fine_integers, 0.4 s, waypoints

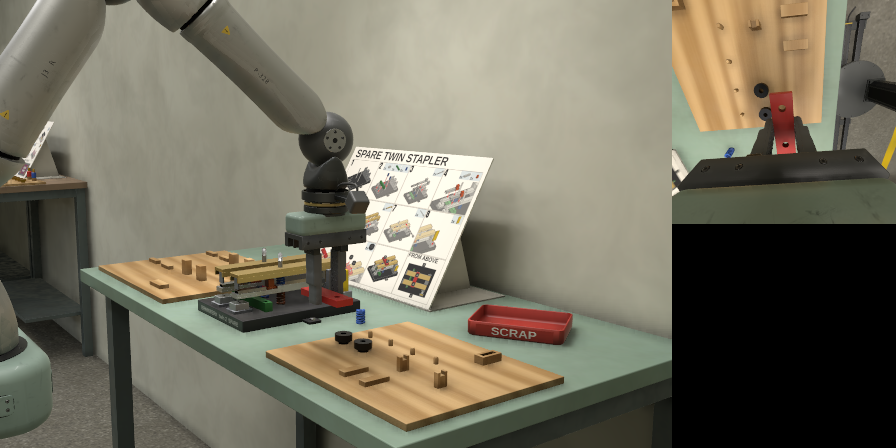R 509 -142 93, 0 0 -100, -100 0 0, 27. Base. Camera -118 -1070 373, 56 81 -16, 82 -57 0
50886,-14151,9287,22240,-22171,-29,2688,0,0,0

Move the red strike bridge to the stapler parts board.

48777,-23441,7298,22228,-22176,7,98,0,2,0
